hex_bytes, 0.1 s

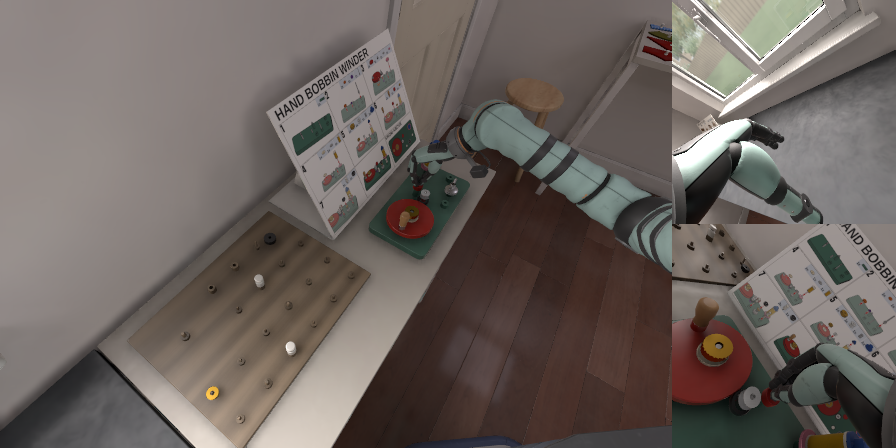R 206 543 541, 0 100 1, -93 -1 37, 0, tips 12 38 105, 20 44 105, 6 42 105. L -110 294 -309, 0 100 0, 100 0 8, 81, tips 13 10 103, 18 -89 104, 3 -90 105. Base. Camera 612, 2 79 61, 100 -3 0

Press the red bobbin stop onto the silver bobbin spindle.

8048047EA800800800FFF8098237EF7FA7F27FA800800800800800800800800800000800800800800800800800800800800800800
